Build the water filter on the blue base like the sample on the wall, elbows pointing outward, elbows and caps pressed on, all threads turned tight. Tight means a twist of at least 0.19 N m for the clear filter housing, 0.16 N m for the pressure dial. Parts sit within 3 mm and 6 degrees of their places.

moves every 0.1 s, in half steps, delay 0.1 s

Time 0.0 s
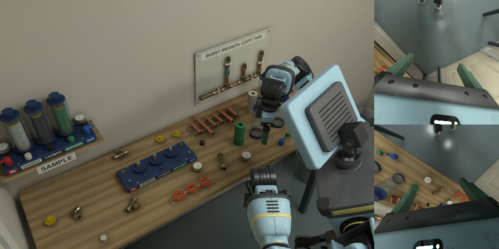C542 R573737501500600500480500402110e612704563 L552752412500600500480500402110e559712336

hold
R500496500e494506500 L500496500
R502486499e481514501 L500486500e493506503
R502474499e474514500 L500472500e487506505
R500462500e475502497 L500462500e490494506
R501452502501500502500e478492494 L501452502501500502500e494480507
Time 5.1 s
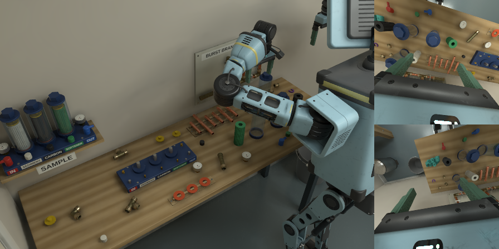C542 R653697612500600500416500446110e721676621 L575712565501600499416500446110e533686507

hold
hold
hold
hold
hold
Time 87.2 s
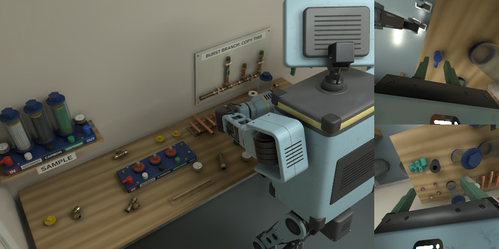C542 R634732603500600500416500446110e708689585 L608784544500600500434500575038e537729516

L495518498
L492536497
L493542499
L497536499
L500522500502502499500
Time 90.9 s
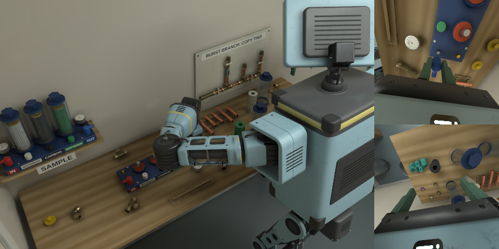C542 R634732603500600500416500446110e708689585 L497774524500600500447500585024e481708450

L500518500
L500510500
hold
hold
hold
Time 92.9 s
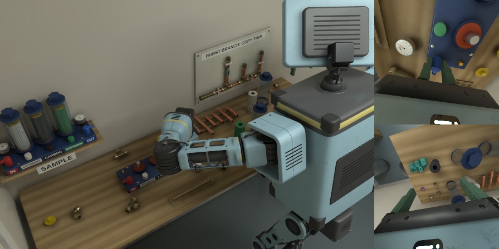C542 R634732604500600500416500446110e708689585 L497782524511599507445500584024e481711446

L500492500504498494500
L500496500
L500498500501498497500
L500498500
hold
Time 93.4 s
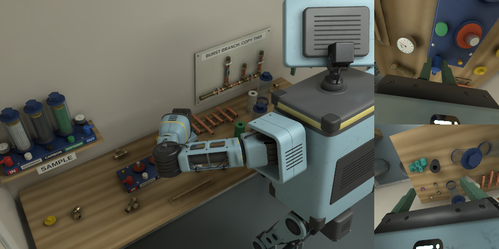C542 R634732603500600500416500446110e708689585 L497781524514599509444500583024e481711444

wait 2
L501502502
L501504502
L500504500
L499504498500498500500
L499508498
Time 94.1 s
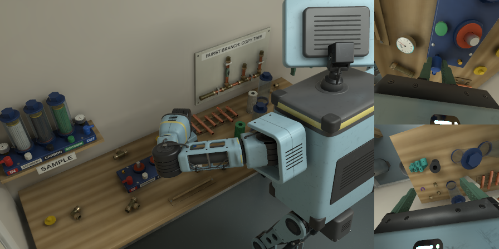C542 R634732603500600500416500446110e708689585 L497781524514599509444500583024e481711444

L500514500
L500516500
L502516499
hold
hold
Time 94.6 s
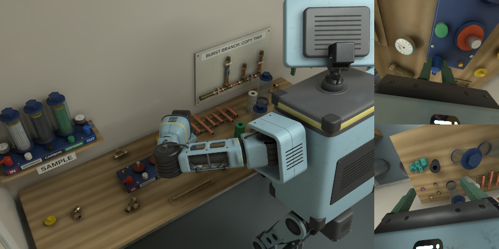C542 R634732603500600500416500446110e708689585 L497783524514599510443500582024e481711444

hold
hold
L502504499
L502496499
L502494504500498500500
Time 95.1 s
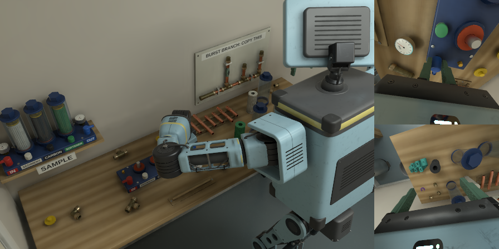C542 R634732603500600500416500446110e708690585 L497783524514599509443500582024e481712444

L502494506
L502502506
L502512504
L502518504
L502520504
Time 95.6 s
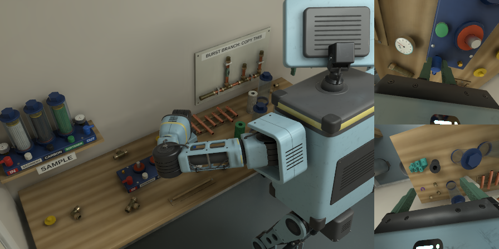C542 R634732603500600500416500446110e708689585 L497783524514599509442500582024e481712445

L502522504
hold
hold
hold
L502518504506500493500
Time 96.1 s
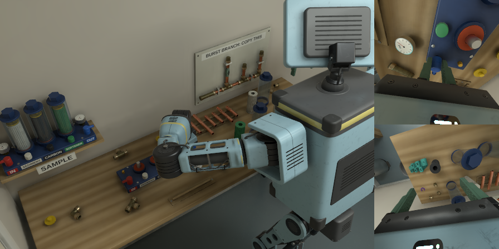C542 R635732603500600500416500446110e708689585 L497783524514599509442500582024e481712445

L502514504511502485500
L503508503515502479500
L503500503518502475500
L503494503518502475500
L504488505515502479500
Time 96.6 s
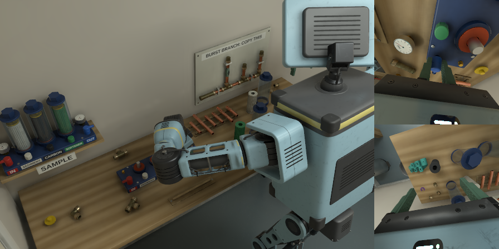C542 R634732603500600500416500446110e708690585 L497783524530593520444501583024e481713439

L504488505511502485500
L504492505509502490500
L503498501504500494500
hold
hold
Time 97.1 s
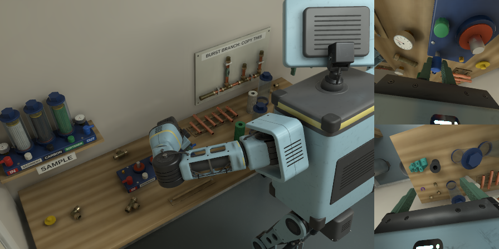C542 R634732604500600500416500446110e708689585 L498781525540588527445500583024e481713436

hold
hold
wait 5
L499504498
L500506500
L503504501502504499500
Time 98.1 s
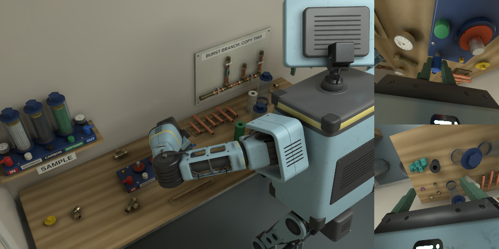C542 R634732603500600500416500446110e708689585 L498781524540588526444500583024e482713436

L505504502502506499500
L503510501500504500500
L503516501
L502524499
L502528499
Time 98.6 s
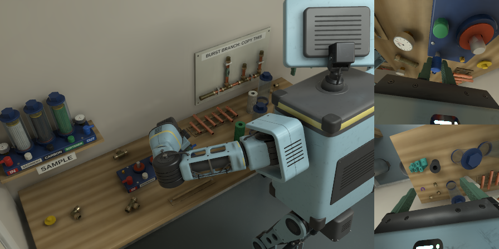C542 R635732603500600500416500446110e708689585 L498781525541587527447499585024e482714436

L502530499
hold
L499528498496500502500
hold
L497524497
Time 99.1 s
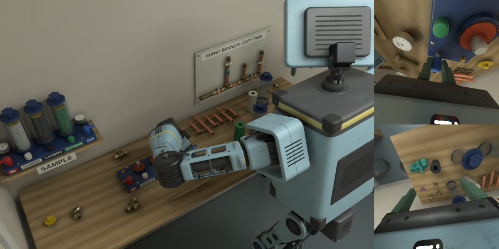C542 R635732603500600500416500446110e708689585 L499782525542587527447499585024e482714437

L497512497e500494504
L497500497
L496498495498498501500
L497498497500496500500
L497504499
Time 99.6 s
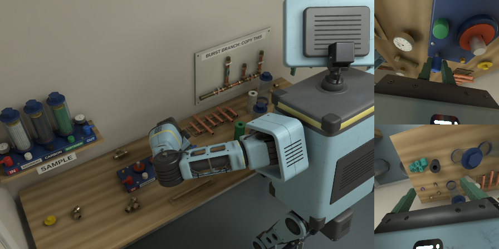C542 R634732604500600500416500446110e708689585 L498782525541587526446500584024e481713436

L500512500
L500516500
L502518499
L503512501
L503512501498500501500
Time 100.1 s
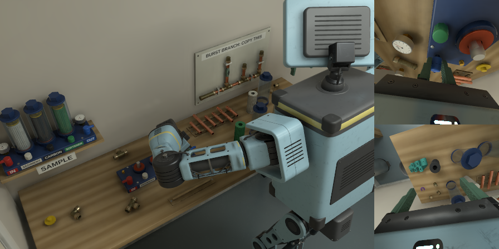C542 R634732603500600500416500446110e708689584 L497783524541587527445499584024e482714436

hold
hold
L503522501
L502532499
L502542499
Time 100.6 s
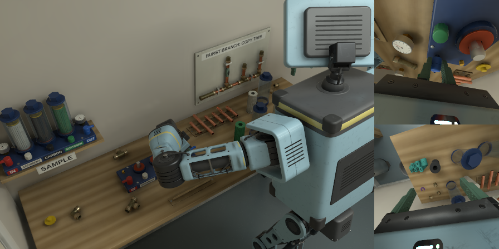C542 R635732603500600500416500446110e708689584 L497783524541587528445499584024e482714436

L502550499
L502552499
hold
R497500503500500500500 L497502503500500500500
hold
